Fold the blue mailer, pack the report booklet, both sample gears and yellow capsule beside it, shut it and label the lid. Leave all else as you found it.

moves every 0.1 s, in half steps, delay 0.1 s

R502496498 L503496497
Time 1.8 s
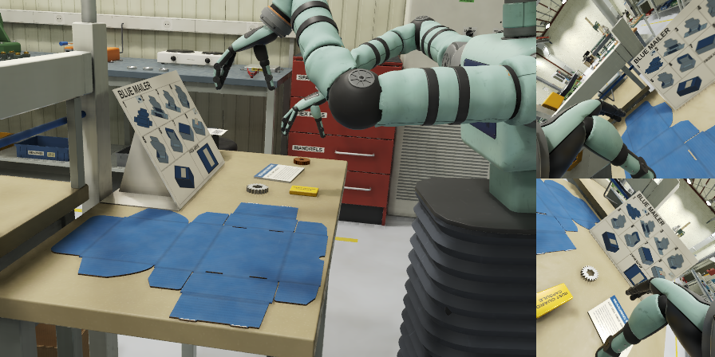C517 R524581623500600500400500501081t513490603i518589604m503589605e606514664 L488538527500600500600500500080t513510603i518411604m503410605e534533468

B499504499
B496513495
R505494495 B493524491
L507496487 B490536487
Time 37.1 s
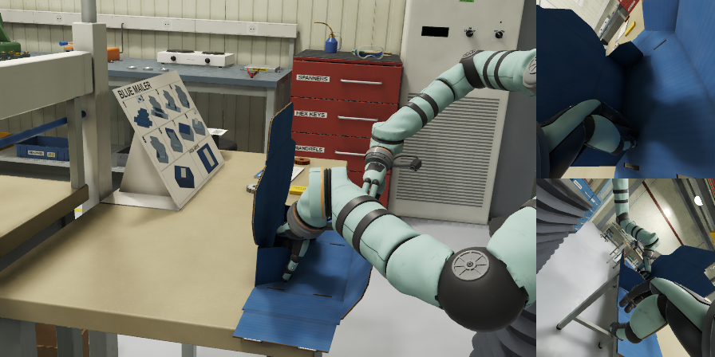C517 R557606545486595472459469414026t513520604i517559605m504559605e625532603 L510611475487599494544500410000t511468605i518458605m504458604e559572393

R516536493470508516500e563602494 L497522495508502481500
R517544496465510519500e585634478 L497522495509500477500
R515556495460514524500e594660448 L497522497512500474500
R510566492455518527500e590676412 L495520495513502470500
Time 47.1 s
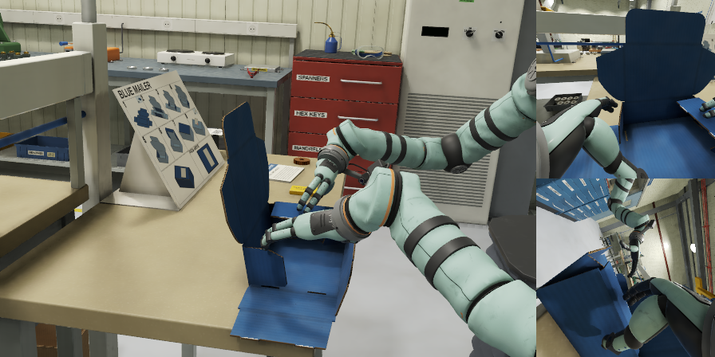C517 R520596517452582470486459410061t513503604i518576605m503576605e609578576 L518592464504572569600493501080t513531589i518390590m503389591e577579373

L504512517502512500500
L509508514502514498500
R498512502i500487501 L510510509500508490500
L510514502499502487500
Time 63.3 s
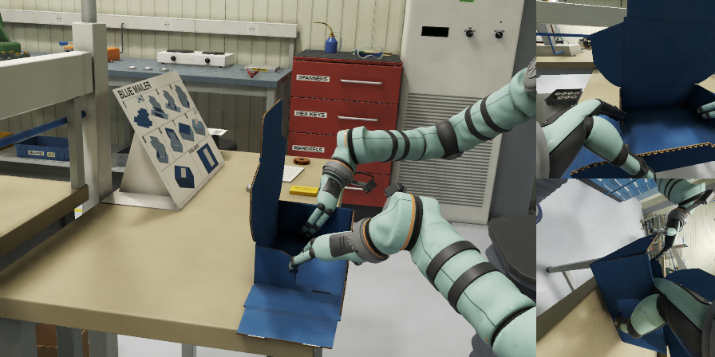C517 R523609523450586509483500401009t510530603i517552603m504551605e607572582 L527600465504571570600492503080t513512603i519413605m502406603e586585373

R500498500500500500500t500498500 L502498500500500500500t500508496i498487493m502495496
Rt501489500i500510501m500509500 L502496500t500505497i498487492
Rt502488501i500511502m500510501 Li498487490m502499498
Li498488490
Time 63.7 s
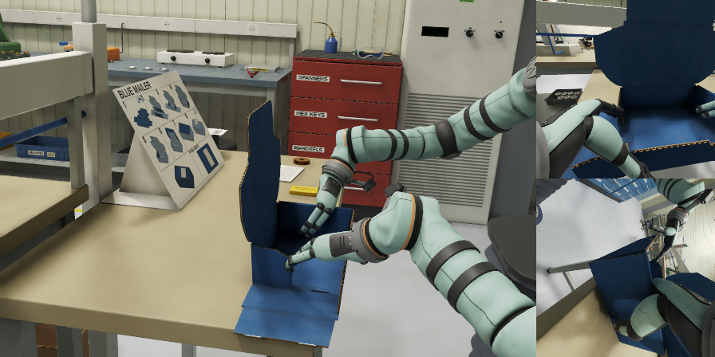C517 R522609523451586509483500401025t510522604i517560604m504559605e607571582 L526600465504571570600492503080t513519599i519403601m502398598e586585373

Rt502494501i501503501 Li498489489m503503501
Li498492492m503506502
Lm504509503
Li497494496m504511504
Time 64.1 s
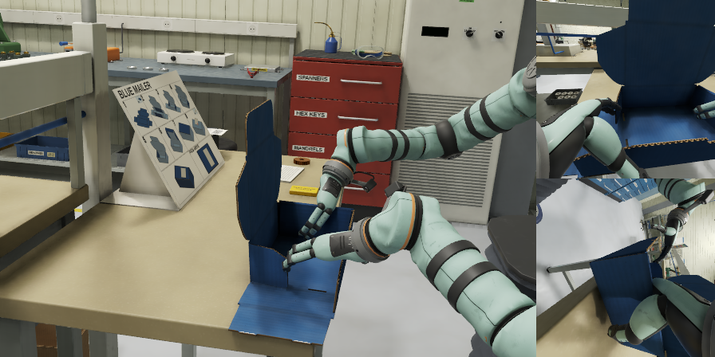C517 R522609523450586509483500401035t512516605i518563605m504563605e607571582 L526600465504571570600492503080t513520598i519401595m502394596e586585373

Lt500499500i497494497m504512505
R506492499t501504500i500499500m500499500 Li496494498m504513505
R515480499501500504500t501508499i500496499m500498499 L504498501i496494499m505514506
R521470499t501507499 Lt501500500i496494499m505515506
R521466499499500504500t500501500i500499500m500499500 L504498499m505515505
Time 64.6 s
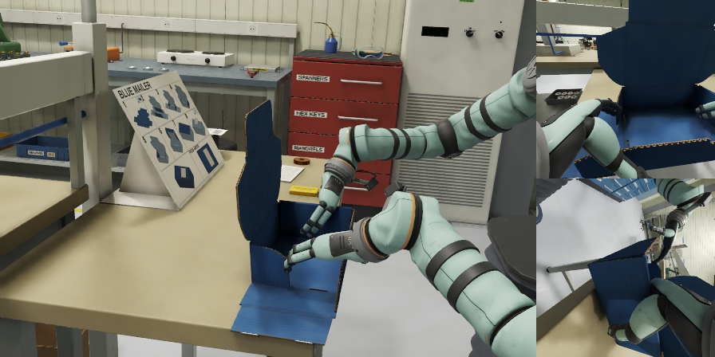C517 R524606523449585509483501401029t513520604i518561605m504562605e608570584 L527600465504571570600492503080t513519598i519403598m502397598e586585373

R523452497498506500500t500492500i500505500m500505500 Lm505516505
R528426494496516491500t500489501i500508501m500506501 Li495492496m505516504
R520426474494526480500t500492500i500505500m500504500 Lt499500500m505516504
R501450443488532471500t500493500i500505500m500505500 Li494491496m505516504
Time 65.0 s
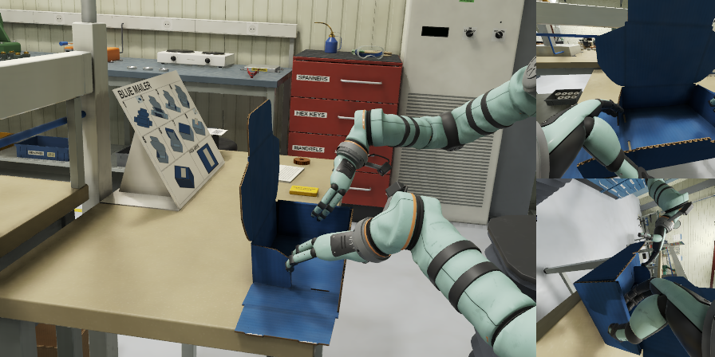C517 R530594522453588512475499403039t513514605i518566605m504566605e606564586 L527600465504571570600492503080t514519598i519405600m502399600e586585372

R482484424487532468500i500503500 Li494490495m505516504
R474518418488526473500i500503500 Lm505517504
R476548435490518481500e463538436 Li493489493m505517503
R483574465492512488500e495548452 Li493488493
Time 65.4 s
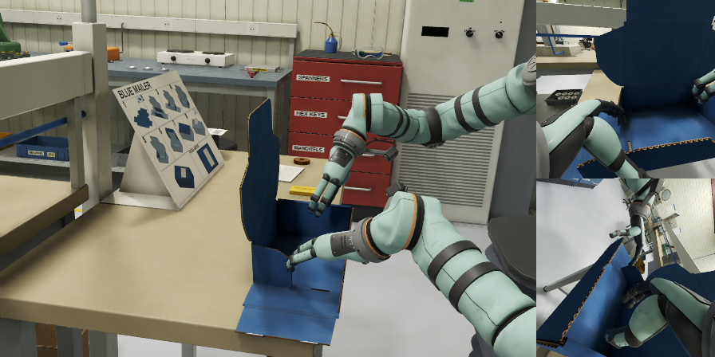C517 R526594506476596511454499411047t513509604i518569605m504570605e593567574 L527600465503571570600492503080t513519599i519405601m503400600e586585372

R491578488495506495500
R497564497496502499500 Li492487492m506517503
R502548500 L502492500498500500500t499505497i492482486m506512500
R502536500 L501480496496502499500t498506496i491480484m506510499
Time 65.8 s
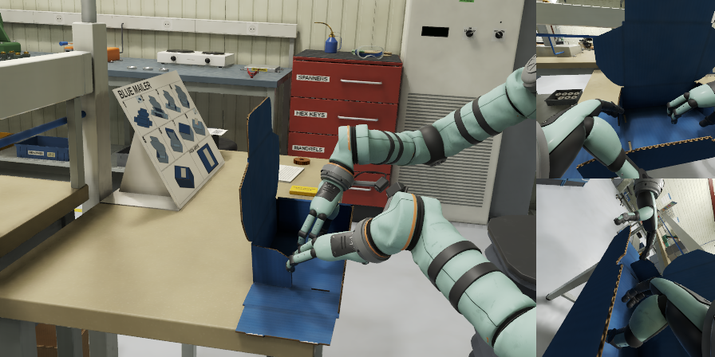C517 R524609503481598509450498413048t513509604i518570605m504570605e595575569 L527600465503571570600493503080t513519599i519405601m502400600e586585373

R502524500 L501470494483506504500t499503498i492481486m507512501
L503462497458512513500t501501499i493482486
L502470500441518517500t502498501i502504503m500496500
Rt504502501 L501476504436520518500t501492504i503515510m498492499
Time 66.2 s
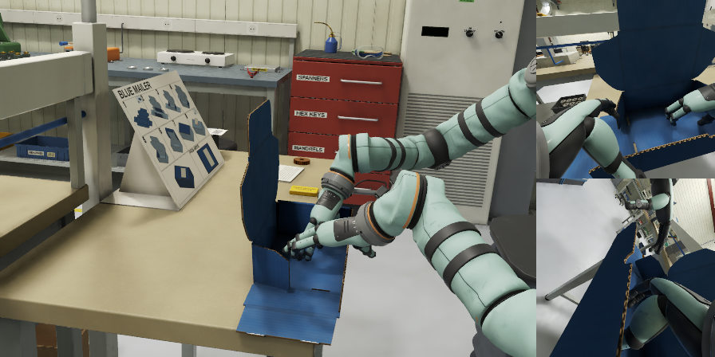C517 R524611502480598509450497413049t510508604i516569605m504570605e595575569 L528594464503585552600499497080t512523596i514386588m507410600e575578375

L503478505434520518500t501496503i504512509m497494501
Rt504502501i502502501 L503478503434520518500t500497502i502509506
Rt505503501 L505480503434520518500i501505504m499502503
Ri502502501 L505482503434520518500i500505503m500504503
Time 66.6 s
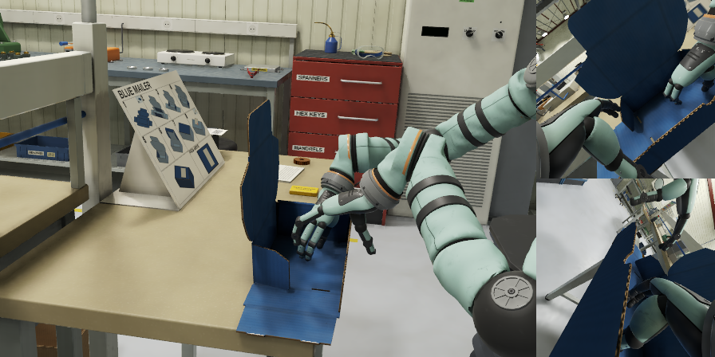C517 R524611502480598509450498413049t511507604i517569605m504570605e595575569 L528590462494600506598508480080t513519599i518400598m504403601e561571386

R501524504t505503501 L508484502437522516500t500494503i500509505m500506503
Rt506503501i502503501 L511484498439528515500t500491505i500507504m500505503
L517488489455536510500i500510505m500509503
Rt506503501 L523494481478544499500t500493503i500511503m500511502
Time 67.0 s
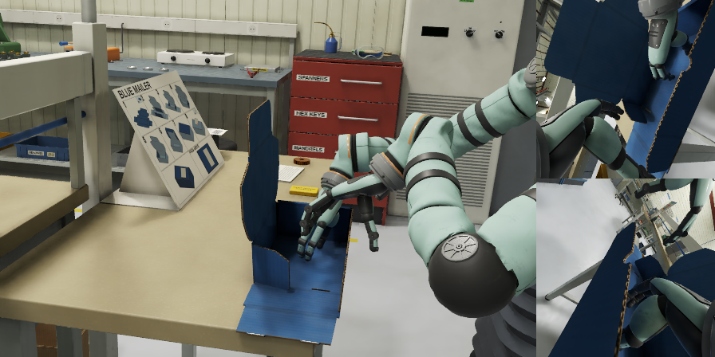C517 R524610502480598509450498413049t511508605i517569605m504570605e595575569 L530587461478591464591506458080t513513602i518408603m504408604e555567394

L526498475494550488500t500491502i500512502m500512501
Rt506503500 L527500473506550483500t500490501i500510500m500511500
Rt507503500i502503500 L527502473511550480500i500511500m500511500
Rt503504500i501499500m500499500 L527502473513550478500t500490500i500510500m500510500
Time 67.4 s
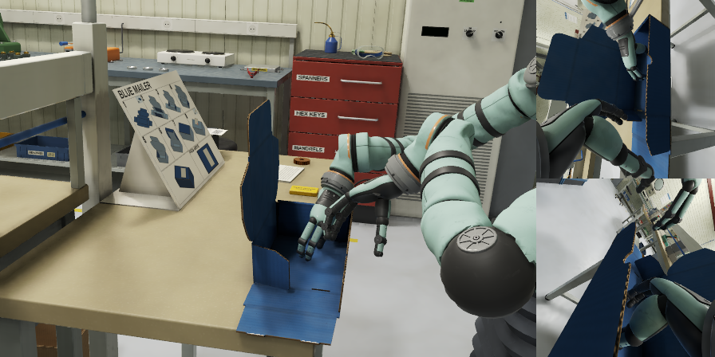C517 R524610502480598509450497413049t511508605i518569606m504570605e595575569 L536587456472592471569498428067t513502605i518422605m504422606e559561377

Rt502509500i500495500m500497500 L527500473513550480500t500489500i500512500m500512500
Rt502511499i500493499 L525500473513550480500t500489500i500506500m500505500
Rt502509500i500495500 L525500473513552478500t500489500i500505500m500506500
Rt503507500i501497500m500500499 L524500475513552478500t500499500m500502500
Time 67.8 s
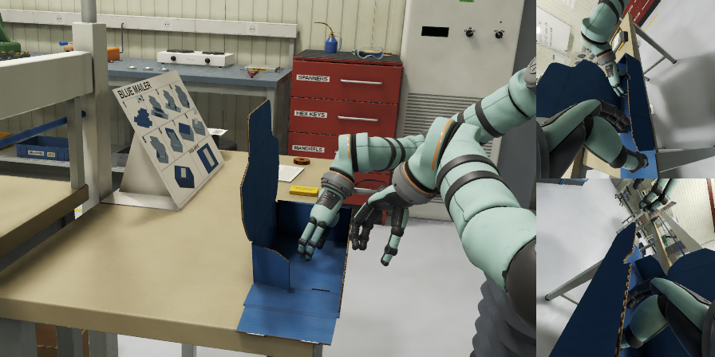C517 R524611502480598509450497413048t510508604i517569605m504567605e595575569 L543588450479597488536497407045t513491605i518433605m504433606e569553359

Rt503506500i501498500m500501500 L517498481510538484500t501491499i500509499m500506499
Rt503505500i501499500 L506498493506516493500t500498500i500502500m500502500
Rt503504500 Lt500493499i500504499m500503499
Rm500501500 L498498502t499500500i500498500m500499500
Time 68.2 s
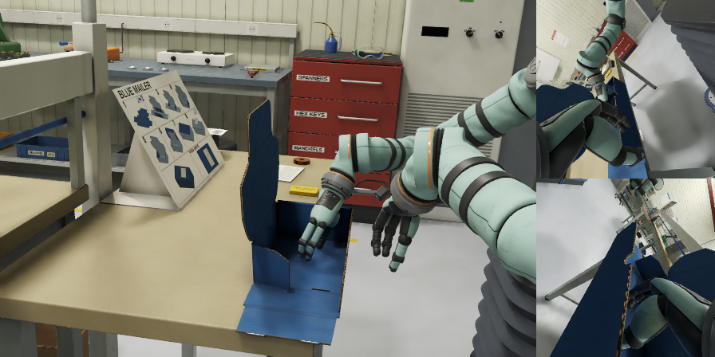C517 R524611502480598509450498413048t510508604i516569605m504568605e595575569 L546588447486599498514500401034t513485604i518439605m504437605e573550355

Rt503503500 Li500498500
Ri501500501m500501500
Lt500501500
Rt503503501 L497498503
hold
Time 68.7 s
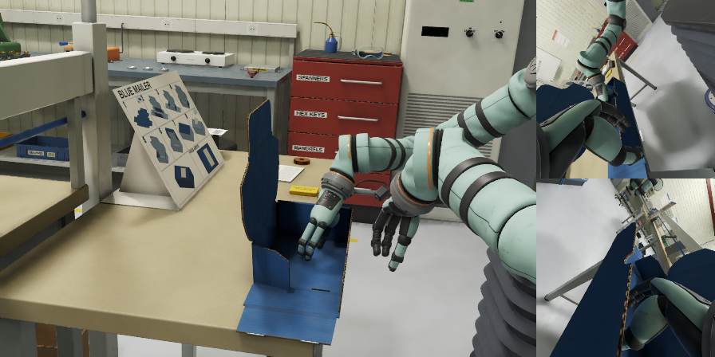C517 R524611502480598508450497413049t510507604i516568605m504569605e595575569 L546588447486599498514500401035t512484604i518437605m504437605e572550355

L498498502
hold
hold
L488522506508490494500t500497500i500502500m500503500
L479546510515480487500i500501500m500501500
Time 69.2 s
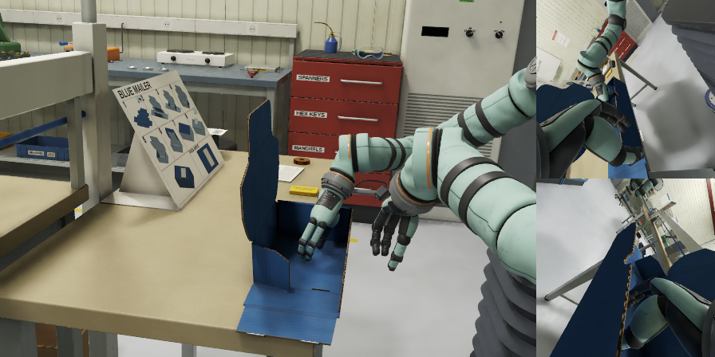C517 R524611502480598508450497413049t510507604i516568605m504569605e595575569 L545590447488599500518502402035t512484604i518437605m504437605e573551355

L479552510518476486500t501489498i500507499m500503499
L477548509515472487500t500501500i500499500m500499500
Rt503502500 L466530513510456492500
L457508519503440497500t500507501i500495501m500497501
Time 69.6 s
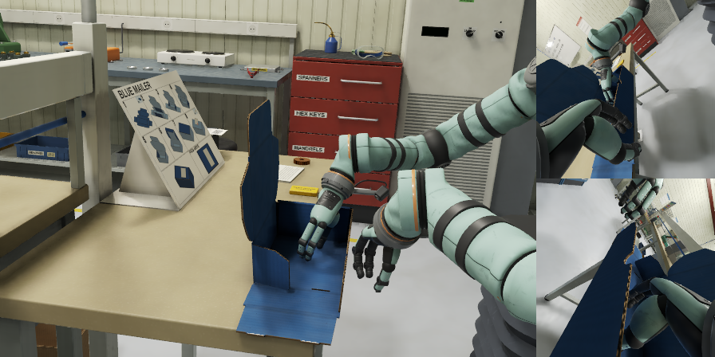C517 R524611502480598509450497413049t510507604i516568605m504569605e595575569 L540600450496600509541510410030t513481604i518439605m504438605e577561357

L457496525498432498500t500509500i500493500m500493500e489556549
L462494530498430498500t500507500i500494500m499492500
L471496536497430497500m499491500
L482496545495434495500t500498500i500502500m499498500
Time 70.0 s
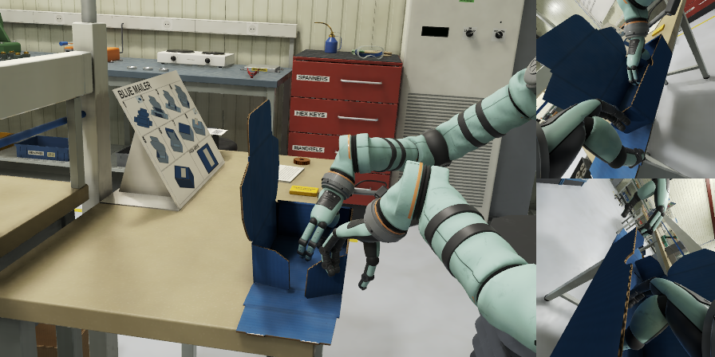C517 R524611502480598508450497413049t510507604i516568605m504569605e595575569 L532600455495600505581507442044t512489604i517434605m503431605e573573370

L489496557493444494500m500503500
L494496564493460494500t500496500i500503500m500502500
L501494560495496495500t500495500i500504500m500505500
L507496549497532497500i500504500m500505500
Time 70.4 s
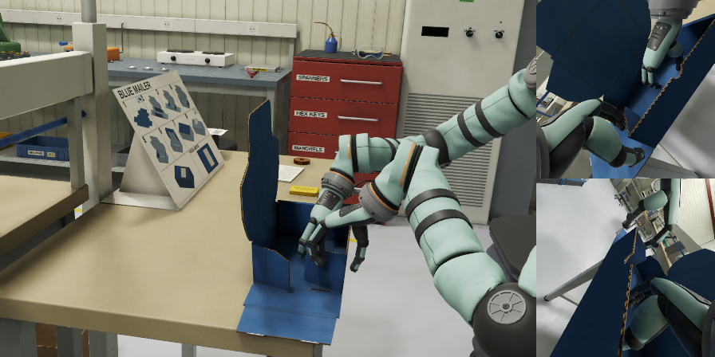C517 R524611502480598508450497413049t510507604i516569605m504569605e595575569 L531599468499600500594501465037t513485604i517437605m503433605e567579390

R499524504502500498500 L510496535500556500500t500496500
L510496521500562500500i501499500m500505500
L506498510500540500500t500496500i500503500m500501500
L500498502502508498500t501492498i500505499m500501499
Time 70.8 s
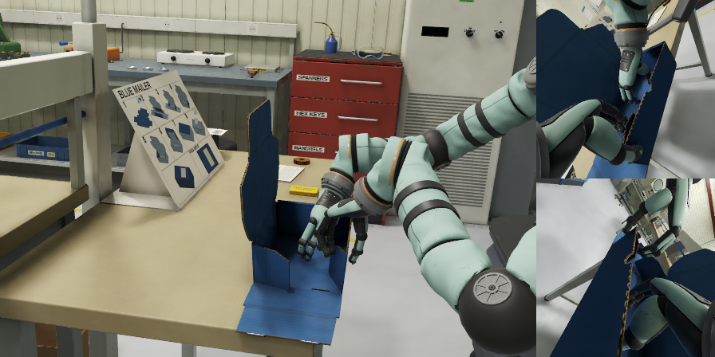C517 R524611502480598508450497413049t510507604i516568605m504569605e595575569 L533599473499600499574500433030t513481604i517439605m503439605e564575387

L493498494502472498500t500497500i500502500m500498500
L489500483500444500500t500507500i500494500m500494500
L489500469500438502500t499513501i500489501m500492501
L490500455502448502500t499506500i500496500m500499500
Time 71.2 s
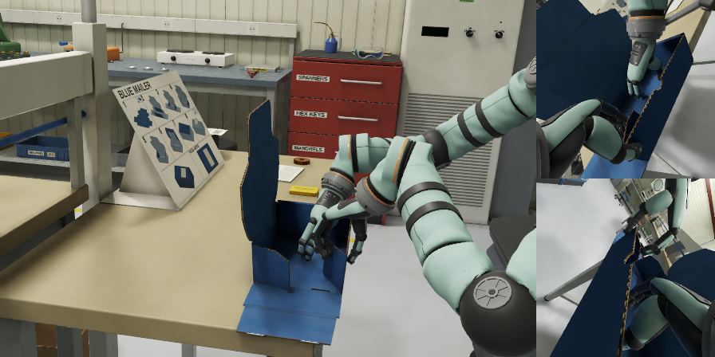C517 R524611502480598508450497413049t510507604i516569605m504569605e595575569 L532599469499600501592501461036t513484604i517436605m503434605e566578389

L494502443503486505500t500504500i501498500m501500500
L498502436502526509500t500498500i501503500m500503500
L502504439504552509500t500495500i500502500m500501500
L504506446506566508500t500487498i500506499m500503499
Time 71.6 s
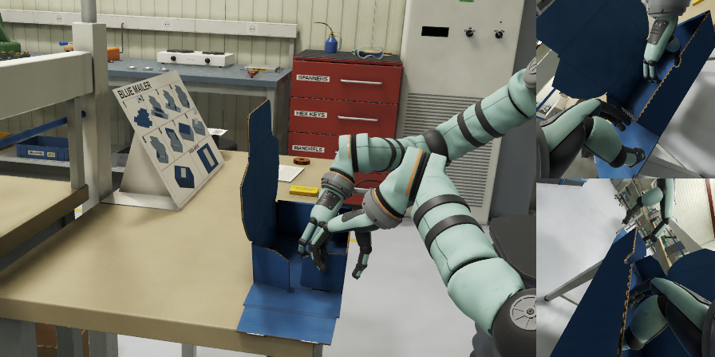C517 R524611502480598508450497413049t510507604i516568605m504569605e595575569 L531600456495600504587507451038t513486604i518435605m503435605e572574373

L504510448510570509500t500497500i500504500m500504500
L504514448514570509500t500494499i500505499m500503500
L503514449517570508500t500502501i500500501m500501501
L503514451517566508500i500501500e515428450
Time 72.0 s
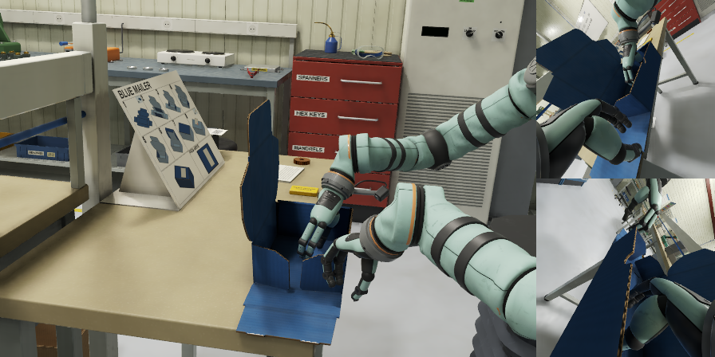C517 R524611502480598508450497413049t510507604i516568605m504569605e595575569 L533603445493598516549517414027t513479604i518440605m503438605e580558353

L497514450517560508500t501492498i500506499m500504499e520472474
L495514450517560508500t500501500i500502500m500503500e524516493
L497508467515546506500t501492498i500506499m500503499e516526502
L499502487510522502500t499504501i500498500m500501500e505514503
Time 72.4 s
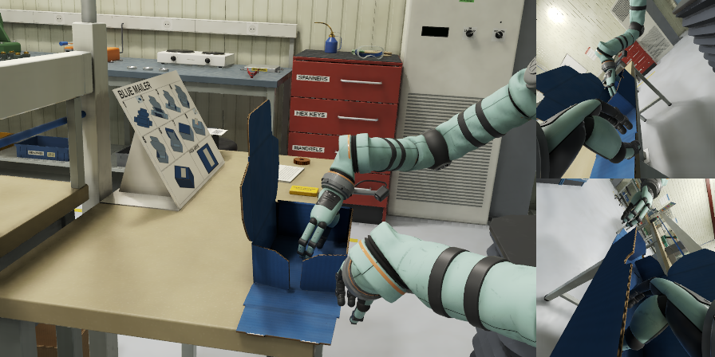C517 R524611502480598508450497413049t510507604i516568605m504569605e595575569 L533606435497595530509530405022t513477603i518443605m503441605e584557350

Li500498500
hold
hold
L506516501516496502500
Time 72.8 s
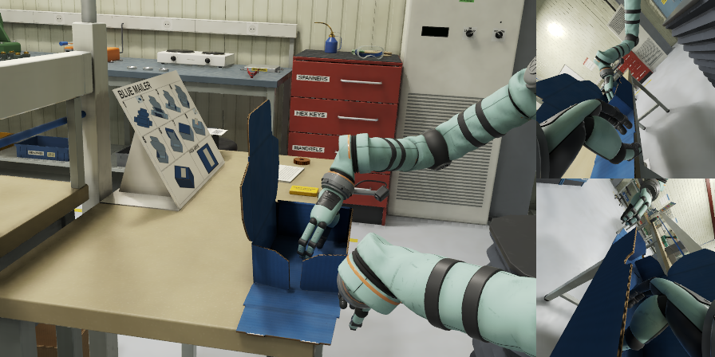C517 R524611502480598508450497413049t510507604i516568605m504569605e595575569 L533606435497595531507531405025t513479604i518441605m503441605e584558350

L517544498540490505500
L521564497552486506500
L519572498555484509500
L506568508549482509500
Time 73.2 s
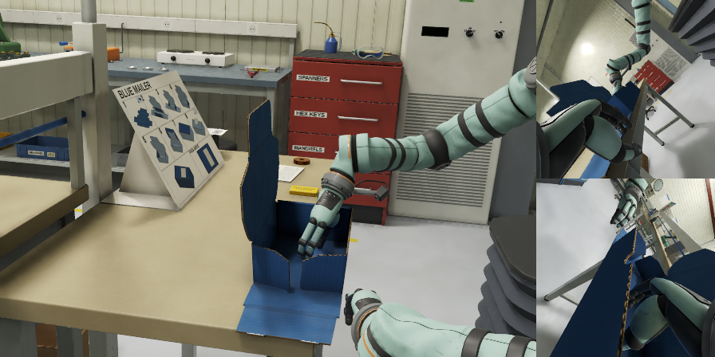C517 R524611502480598508450497413049t510507604i516568605m504569605e595575569 L537617436490578562512563423025t513480604i518441605m503441605e602579357

L492562519539482507500e554594596
L483550529529484507500e531576599
L479536538519486504500e511552585
L473520545510490502500e499534569
